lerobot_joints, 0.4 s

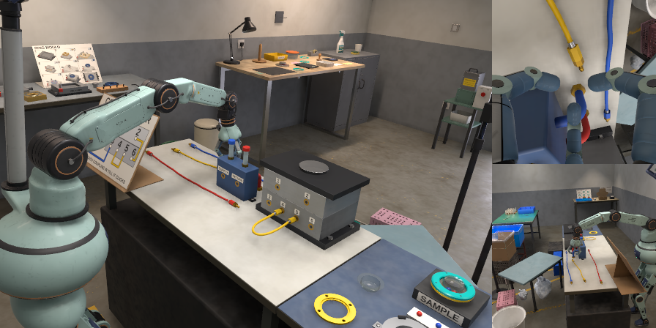R joints -9 61 41 -9 65 53, 705 86 932, 13 -11 -99, 75 -64 16, 36, tips 0 -26 133, 22 13 133, -23 13 133. Torso joints 298. Base. Camera -357 -1106 1612, 63 66 -40, 74 -67 7
{"j1.pos": -9.4, "j2.pos": 61.3, "j3.pos": 41.1, "j4.pos": -9.0, "j5.pos": 65.5, "j6.pos": 52.9, "grip.pos": 25, "thumb_x.pos": 0.0, "thumb_y.pos": -25.9, "thumb_z.pos": 132.7, "index_x.pos": 22.5, "index_y.pos": 12.8, "index_z.pos": 132.5, "middle_x.pos": -22.6, "middle_y.pos": 13.3, "middle_z.pos": 132.7, "t1.pos": 297.8, "forward.pos": 0.0, "left.pos": 0.0, "turn_left.pos": 0.0}

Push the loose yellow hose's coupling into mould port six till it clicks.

{"j1.pos": -9.6, "j2.pos": 61.9, "j3.pos": 40.8, "j4.pos": -9.3, "j5.pos": 65.1, "j6.pos": 54.0, "grip.pos": 26, "thumb_x.pos": 0.0, "thumb_y.pos": -26.1, "thumb_z.pos": 132.3, "index_x.pos": 22.4, "index_y.pos": 12.7, "index_z.pos": 132.6, "middle_x.pos": -22.7, "middle_y.pos": 13.4, "middle_z.pos": 132.8, "t1.pos": 297.8, "forward.pos": 0.1, "left.pos": 0.0, "turn_left.pos": 0.0}
